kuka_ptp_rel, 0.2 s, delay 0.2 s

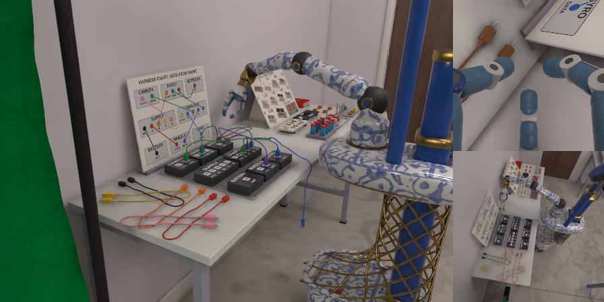R joints 11 65 -15 45 56 81 -56, 714 -17 927, 17 64 -75, 87 26 42, 31, tips 0 -24 146, 20 12 146, -20 12 146. Torso joints 509. Base. Camera -192 1474 1375, 49 -80 -34, -85 -52 0

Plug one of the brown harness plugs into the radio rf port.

PTP_REL {A1 0.69, A2 3.10, A3 1.05, A4 -1.66, A5 0.91, A6 -0.69, A7 1.12}
GRIP(31.0)
